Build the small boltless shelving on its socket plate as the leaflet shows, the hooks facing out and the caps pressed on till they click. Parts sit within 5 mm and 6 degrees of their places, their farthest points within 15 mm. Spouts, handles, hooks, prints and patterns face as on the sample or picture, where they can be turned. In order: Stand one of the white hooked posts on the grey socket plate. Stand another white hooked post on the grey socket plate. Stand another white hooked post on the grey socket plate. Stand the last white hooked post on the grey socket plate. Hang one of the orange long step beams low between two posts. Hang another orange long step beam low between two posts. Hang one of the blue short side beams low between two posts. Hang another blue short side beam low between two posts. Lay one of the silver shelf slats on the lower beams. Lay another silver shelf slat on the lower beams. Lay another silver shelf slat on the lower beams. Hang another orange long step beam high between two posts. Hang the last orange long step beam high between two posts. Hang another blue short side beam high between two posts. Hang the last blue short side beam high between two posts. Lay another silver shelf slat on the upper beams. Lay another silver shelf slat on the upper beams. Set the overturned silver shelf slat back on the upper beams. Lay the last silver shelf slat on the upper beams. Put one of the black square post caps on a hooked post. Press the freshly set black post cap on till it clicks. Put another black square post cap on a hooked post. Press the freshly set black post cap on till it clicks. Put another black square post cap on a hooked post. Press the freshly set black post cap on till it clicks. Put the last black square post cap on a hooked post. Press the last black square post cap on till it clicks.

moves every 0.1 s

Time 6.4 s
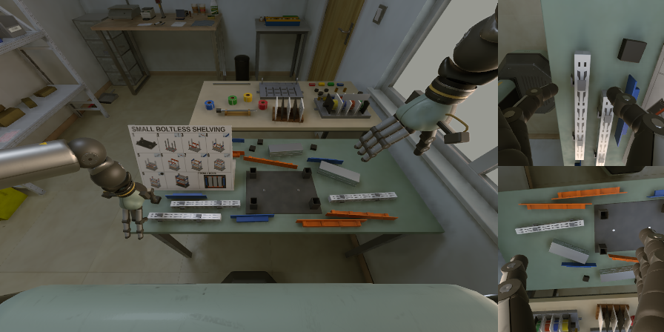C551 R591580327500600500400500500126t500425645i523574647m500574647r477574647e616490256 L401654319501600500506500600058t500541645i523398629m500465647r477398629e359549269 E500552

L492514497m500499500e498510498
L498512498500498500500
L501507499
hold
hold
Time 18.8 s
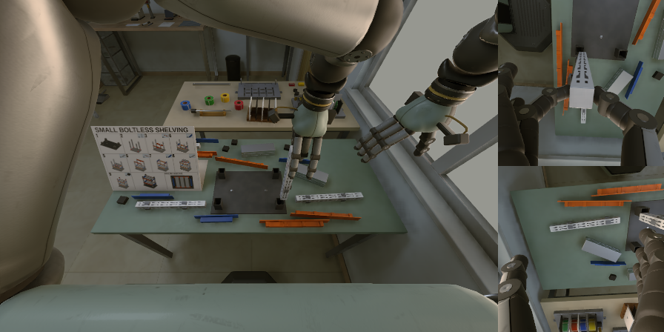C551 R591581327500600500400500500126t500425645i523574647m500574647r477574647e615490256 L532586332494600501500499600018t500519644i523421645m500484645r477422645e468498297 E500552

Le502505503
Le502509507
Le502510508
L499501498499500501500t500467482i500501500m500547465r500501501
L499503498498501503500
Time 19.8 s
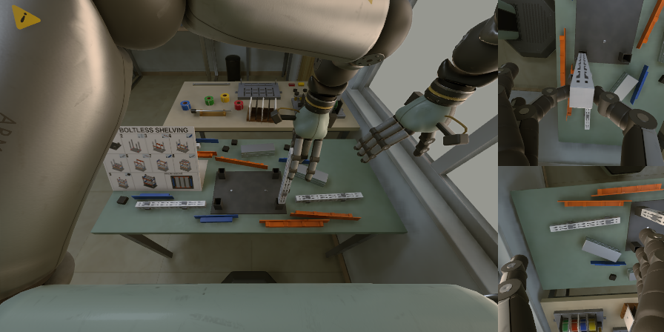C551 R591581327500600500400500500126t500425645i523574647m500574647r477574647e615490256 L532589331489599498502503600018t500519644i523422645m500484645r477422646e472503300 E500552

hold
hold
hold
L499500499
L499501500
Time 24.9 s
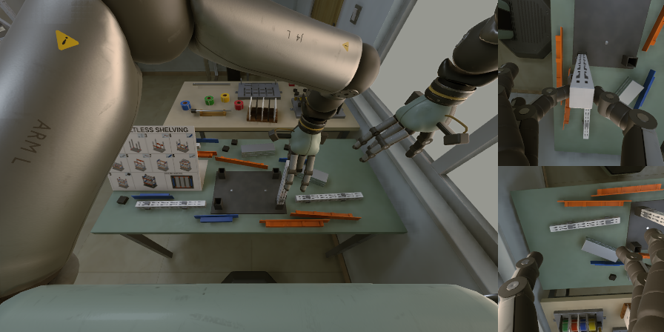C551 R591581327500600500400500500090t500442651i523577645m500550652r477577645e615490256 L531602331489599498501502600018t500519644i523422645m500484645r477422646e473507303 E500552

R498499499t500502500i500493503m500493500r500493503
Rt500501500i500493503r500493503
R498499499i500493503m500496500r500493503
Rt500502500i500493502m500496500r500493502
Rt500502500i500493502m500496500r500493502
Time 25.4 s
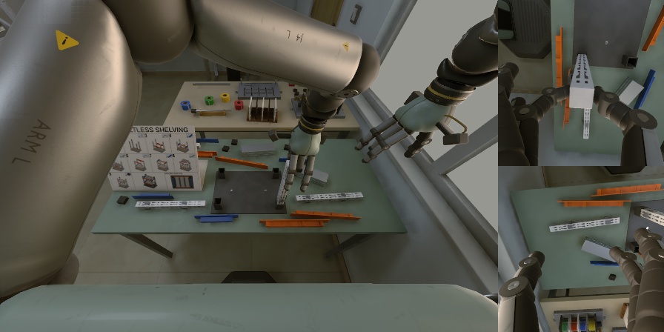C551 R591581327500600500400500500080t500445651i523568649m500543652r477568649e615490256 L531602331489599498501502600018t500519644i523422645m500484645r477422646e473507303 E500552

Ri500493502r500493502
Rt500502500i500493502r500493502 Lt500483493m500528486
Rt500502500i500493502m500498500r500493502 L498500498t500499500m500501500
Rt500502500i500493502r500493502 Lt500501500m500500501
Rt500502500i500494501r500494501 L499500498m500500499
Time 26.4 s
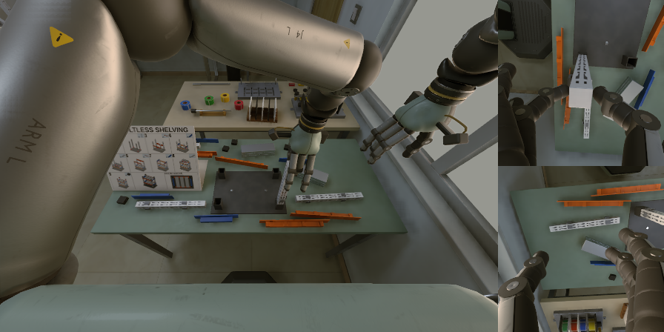C551 R591581327500600499400500500070t500450651i523552653m500538652r477552653e614490256 L531600331489599498501502600029t500524644i523418643m500478646r477418644e472506302 E500552

Rt500505500i500497500r500497500 L499472499t500503500i500484490r500483489
Rt500506500m500498500 L496472498i500489492m500499500r500488491
Ri500497500m500497499r500497500 L489481498r500493494
Rt500505499 L477490498500500499500r500496496
Rt500504499i500498500r500498500 L463494498t500500501i500496497r500497498
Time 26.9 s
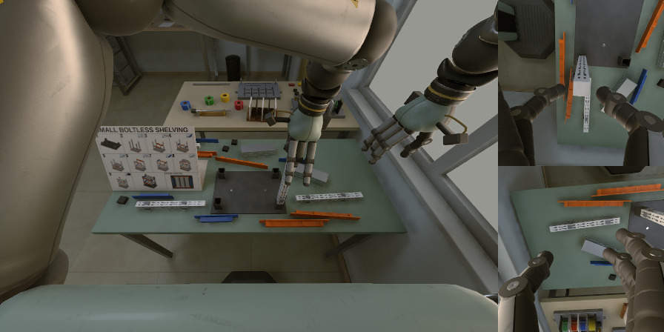C551 R590581327500600500400500500060t500456650i523549652m500534650r477549652e614490256 L527589331489599498501502600036t500528644i523402633m500474646r477402634e466500300 E500552

Rt500504499i500498500m500498499r500498500 L449495498500500499500i500496496
Rt500504499m500498499 L441495497501500498500r500496496e442489505
Rt500505499i500498500m500498499r500498500 L437495496r500497497e438490500
Rm500498499 L435494495500500499500e438493495
Rt500504499m500498499 L436494496500500499500i500499499r500498498e440496491
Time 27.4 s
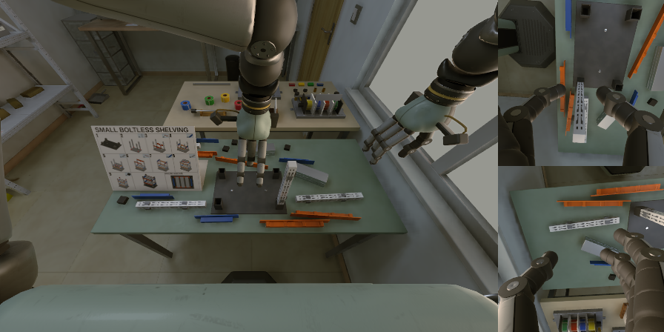C551 R591581326500600500400500500051t500462649i523547652m500531649r477547652e615490256 L496587330492600500501500600036t500528645i523398630m500474646r477399630e434494301 E500552

Rt500504499i500499500m500498499r500499500 L435494497500500498500r500499499e440497486
Rt500504499m500498499 L435495497e442500482
Rt500504498i500499500m500498499r500499500 L436495497500500499500e446503479
Rt500504498m500498499 L435494496500500499500e447505475
Rt500504498m500498499 L435494496500499499500e450506472
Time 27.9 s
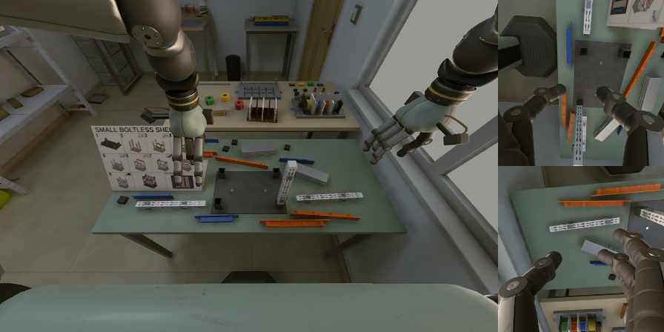C551 R591581327500600499400500500042t500468647i523546652m500528648r477546652e615490256 L461584329496600500501500600036t500528645i523398629m500474646r477398629e402495290 E500552

Rt500504498i500499499r500499499 L436495496500500499500e454509471
R499499499 L435495497500500499500e456512469
Rt500502499i500499499r500499499 L436495497500500499500e461514469
Ri500497500r500497500 L436496497501500499500e465516469
Ri500497500r500497500 L439496497e471516472
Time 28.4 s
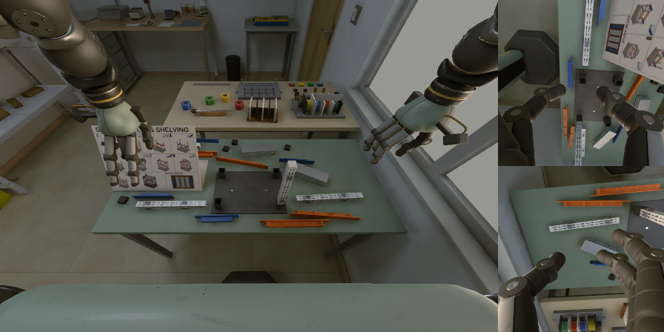C551 R591581327500600500400500500037t500472645i523544651m500527647r477544651e615490256 L426582328500600501501499600036t500528645i523398629m500474646r477398629e378502272 E500552

Ri500497500r500497500 L446497497500500500500e480510475
L459497498500500500500e490502481
Ri500498499r500498499 L474497499e496498488
L487498500e499498495
Ri500498499r500498499 L495499500e501498499
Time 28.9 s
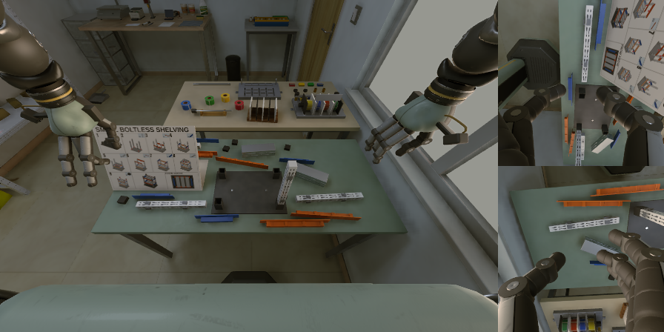C551 R591581327500600500400500500037t500472645i523540651m500527647r477540651e615490256 L407581327501600501502499600036t500528645i523398629m500474646r477398629e371505262 E500552

Ri500498499r500498499 L499499499
Ri500497499r500497499 L500499499500499500500
Ri500497499r500497499
Ri500497499r500497499
Ri500497499r500497499
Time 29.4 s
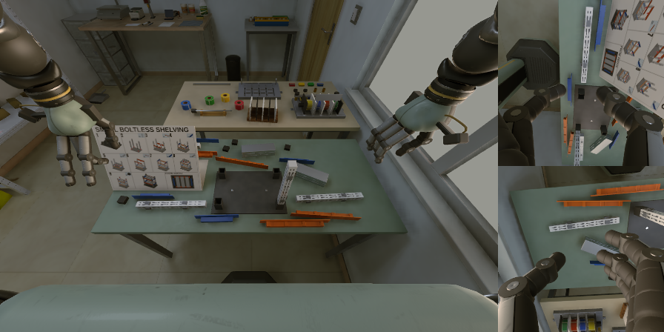C551 R591581327500600500400500500037t500472645i523535649m500527647r477535649e615490256 L407581327501600501501499600036t500528645i523398629m500474646r477398629e371505262 E500552

Ri500497499r500497499
Ri500497499r500497499
R501500499i500497499r500497499 L502499499
R502500498
Ri500498499r500498499
Ri500498499r500498499
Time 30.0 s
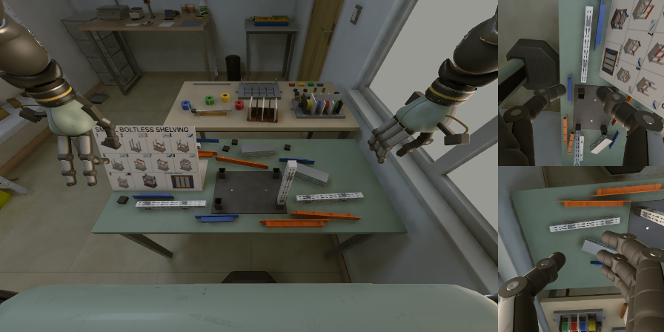C551 R591581327500600500400500500037t500472645i523531647m500527647r477531647e616490256 L407581327501600501501499600036t500528645i523398629m500474646r477398629e371505262 E500552

R500499499i500498499r500498499
Ri500498499r500498499
hold
R501498499501500501500
R503497499
R504496499502500502500
R505495499503500503500
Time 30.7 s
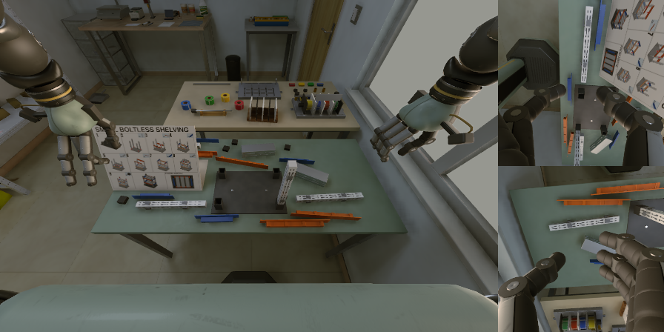C551 R592580327498600501400498500037t500472645i523530647m500527647r477530647e617491254 L407581327501600501501499600036t500528645i523398629m500474646r477398629e371505262 E500552

R506494499504500503500
R507492499504500504500
R507492499504500505500
R508492499505500505500
R508492500506499505500
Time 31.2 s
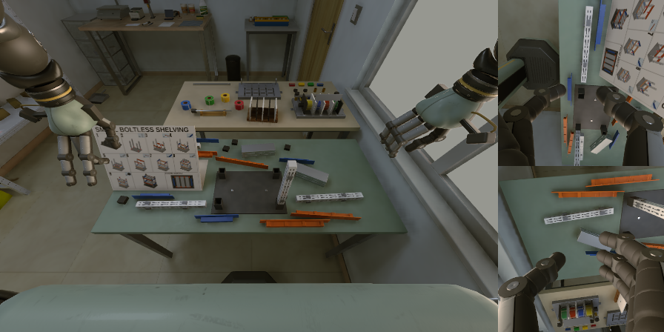C551 R596576327490599509401490500037t500472645i523529647m500527647r477529647e623496247 L407581327501600501501499600036t500528645i523398629m500474646r477398629e371505262 E500552

R508491500507499506500
R507491500507499507500
R506491500508498508500
R506492500509497508500
R504492501509496509500
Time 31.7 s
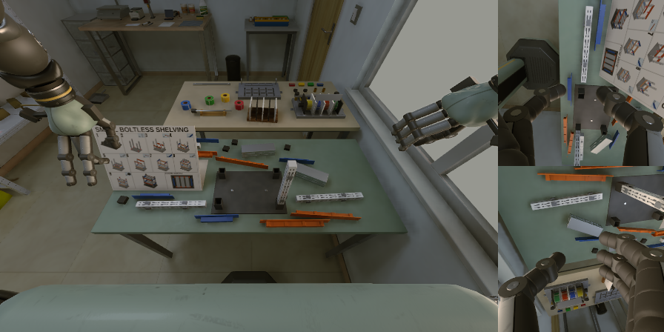C551 R599572328476594523403477494037t500472645i523529647m500527647r477529647e632507237 L407581327501600501501499600036t500528645i523398629m500474646r477398629e371505263 E500552

R501492503509495509500
R499493504510494509500
R496493505511493509500
R493492506511492509500
R489491508512491509500
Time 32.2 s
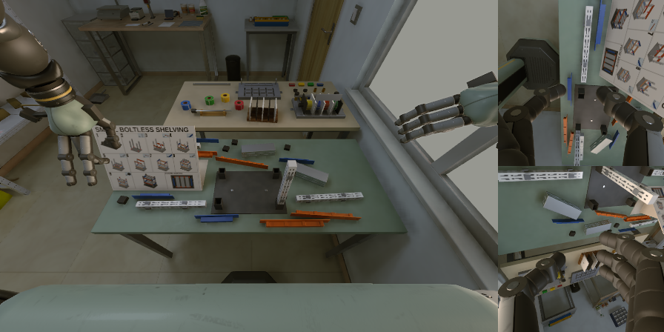C551 R598567331457583536410463476037t500472645i523529647m500527647r477529647e639523232 L407581327501600501501499600036t500528645i523398629m500474646r477398629e371505263 E500552

R485490509512491509500e511537506
R481489511513489509500e510540512
R478487512514488508500e506537517
R474485512514487507500e504533521
R470485512514486507500e502531528
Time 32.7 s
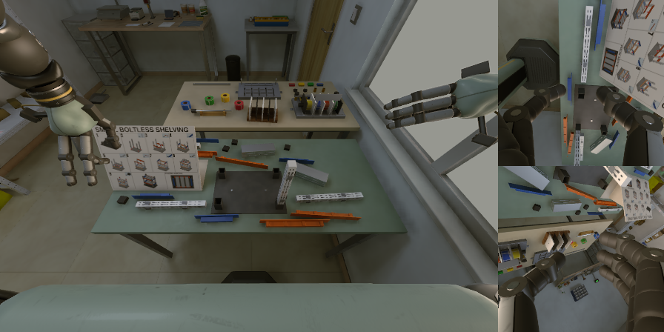C551 R587561338436564543424459449037t500472645i523529647m500527647r477529647e644543238 L407581327501600501501499600036t500528645i523398629m500474646r477398629e371505263 E500552

R467489513512485507500e499530531
R463495513509485506500e496526536
R459503513506484505500e494520541
R455509512503483504500e489516544
R451512511502483502500e487510547
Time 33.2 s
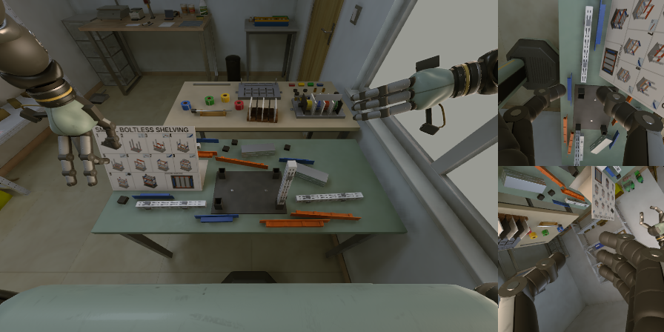C551 R566560346419551529448462424037t500472645i523529647m500527647r477529647e641556258 L407581327500600501501499600036t500528645i523398629m500474646r477398629e371505263 E500552

R450513508501483500500e484503546
R448513505501482498500e481497548
R449513502501482496500e477492546
R451513500502483494500e476487544
R455513498502484492500e474481540
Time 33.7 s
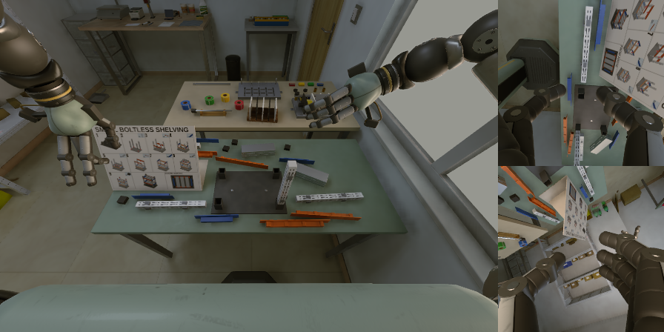C551 R538568348417555502475465410037t500472645i523529647m500527647r477529647e631553282 L407581327500600501501499600036t500528645i523398629m500474646r477398629e371505262 E500552

R460513497503485491500e473477535 L500500498
R465513496503485489500e471472533
R471513496504486488500e469469529
R477513497504488487500e469466524
R483513498505489486500e470465519
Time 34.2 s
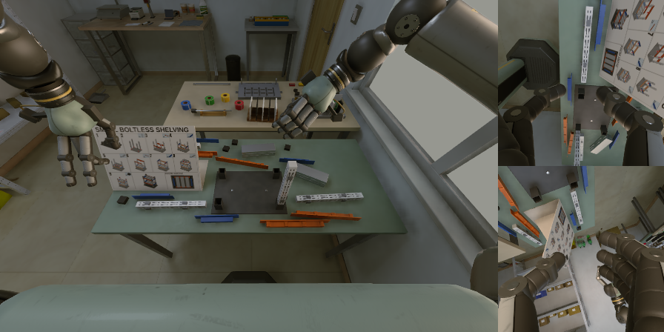C551 R521576347432572485494474404037t500472645i523529647m500527647r477529647e616538298 L407581327501600501501499600036t500528645i523398629m500474646r477398629e371505262 E500552

R490511500505490485500e469464516
R496509502505492485500e470464511
R501508504506493485500e470465508
R505506505506494485500e471466504
R509502506506495485500e472467501
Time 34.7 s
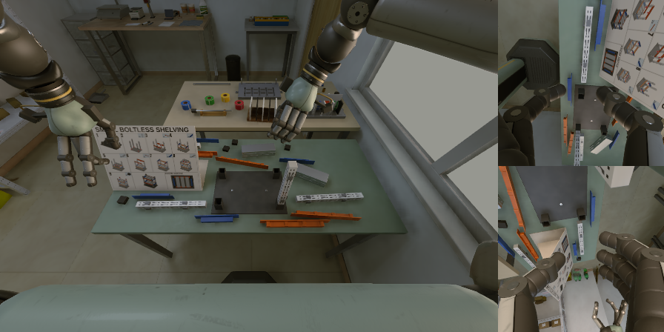C551 R519582349457589484503484401037t500472645i523529647m500527647r477529647e601519303 L407581327501600501501499600036t500528645i523398629m500474646r477398629e371505262 E500552

R513500507506496486500e473469499
R515498508505497487500e475472498
R516495509505498487500e475474496
R517493509505499488500e477476495
R517492508505499489500e480479494
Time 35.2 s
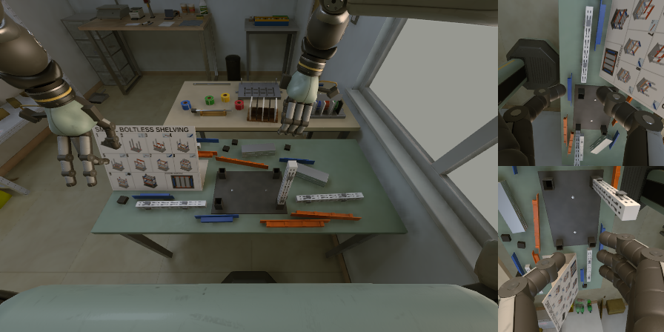C551 R527580354481598491505492400037t500472645i523529647m500527647r477529647e589504301 L407581327501600501501499600036t500528645i523398629m500474646r477398629e371505262 E500552

R516491507505499490500e482482494
R515491506504500491500e484485494
R514491506504500493500e486487495
R512492505503500494500e489490496
R509494503502500495500e490493497
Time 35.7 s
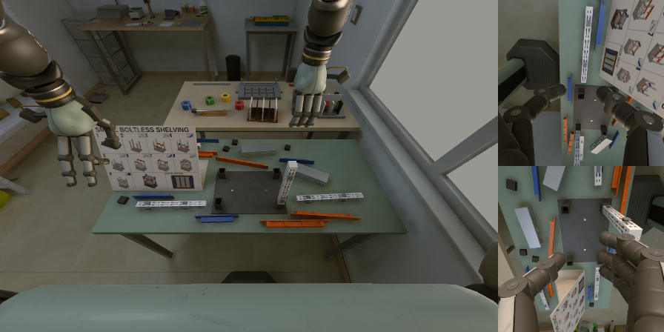C551 R535576358497600498505498400037t500472645i523529647m500527647r477529647e582496298 L407581327501600501501499600036t500528645i523398629m500474646r477398629e371505262 E500552

R507495501502500497500e492495498
R505497500
R503498499501500499500
hold
R501499499500500500500
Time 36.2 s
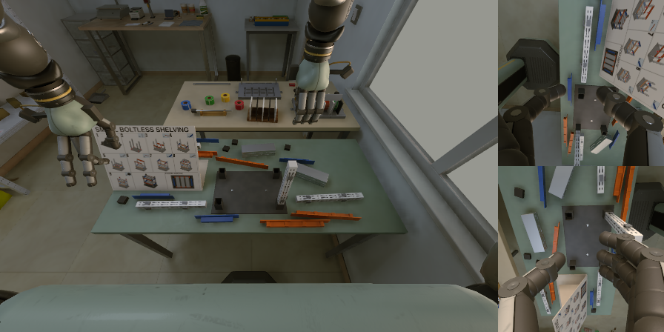C551 R537575359500600500506500400037t500472645i523529647m500527647r477529647e580494296 L407581327501600501501499600036t500528645i523398629m500474646r477398629e371505262 E500552

hold
R501500499
R502505497
R504512496
R509524493
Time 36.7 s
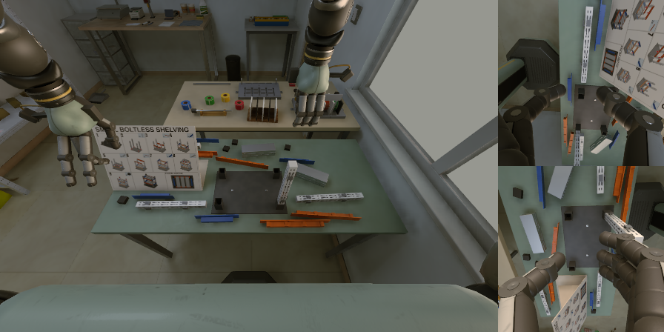C551 R537577359500600500505500400037t500472645i523529647m500527647r477529647e582495297 L407581327501600501501499600036t500528645i523398629m500474646r477398629e371505262 E500552

R513536491
R516548488
R518556487e524525508
R518558486e522528509
R518559485e524537511
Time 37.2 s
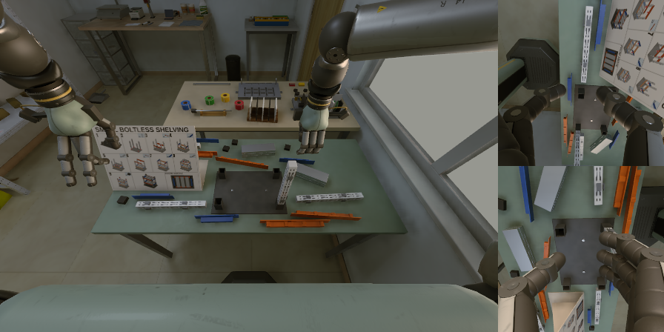C551 R545604353500600500505500400037t500472645i523529647m500527647r477529647e594507301 L407581327501600501501499600036t500528645i523398629m500474646r477398629e371505262 E500552

R517559485e522539510
R516559485e521543509
R514559483e518543508
R513559482
R511556483e512541505
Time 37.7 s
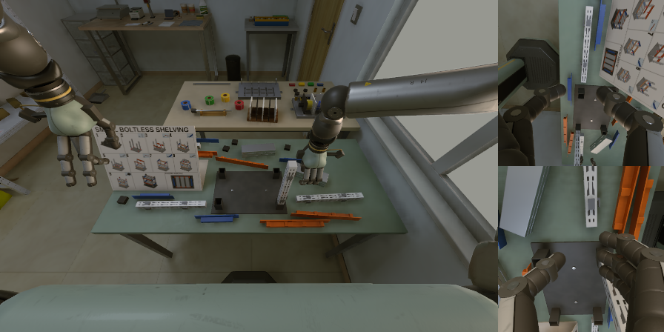C551 R553637345500600500505500400037t500472645i523529647m500527647r477529647e605529305 L407581327501600501501499600036t500528645i523398629m500474646r477398629e371505262 E500552

R509549485500500501500e510539503
R507541487
R505532491
R502523495e500522502
R500515498e501519501
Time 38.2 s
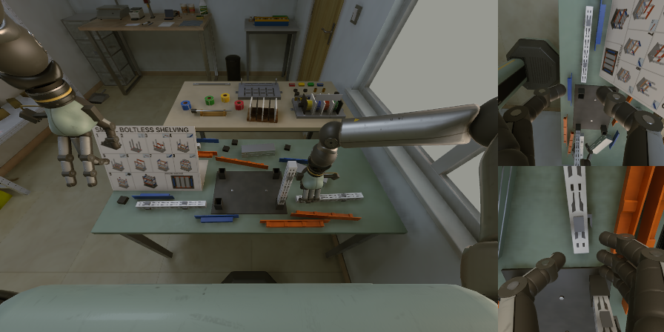C551 R556658340500600499505500400037t500472645i523529647m500527647r477529647e608544306 L407581327501600501501499600036t500528645i523398629m500474646r477398629e371505262 E500552

R500509499e500512501
hold
hold
hold
hold
hold
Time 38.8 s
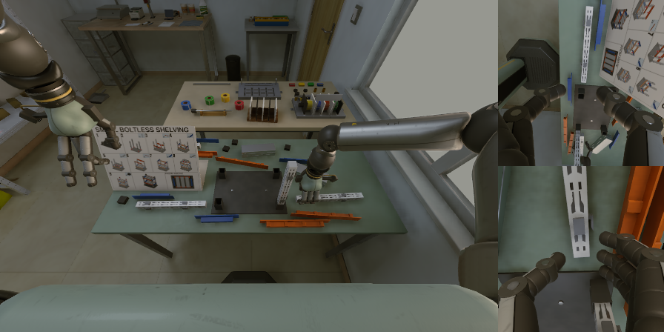C551 R556661339499600500505500400037t500472645i523529647m500527647r477529647e609548306 L407581327501600501501499600036t500528645i523398629m500474646r477398629e371505262 E500552

R500505499500499499500
R499511499501499499500
R499516499
R499517499
R500515499
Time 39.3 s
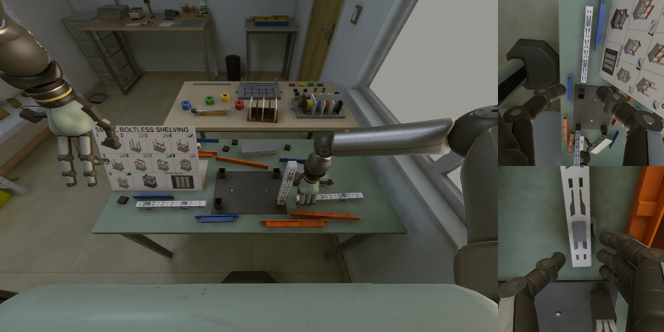C551 R556668339500600500506500400037t500472645i523529647m500527647r477529647e607551307 L407581327501600501501499600036t500528645i523398629m500474646r477398629e371505262 E500552

R501511499
R500507499
R500503499e500506500
Re500505500
hold
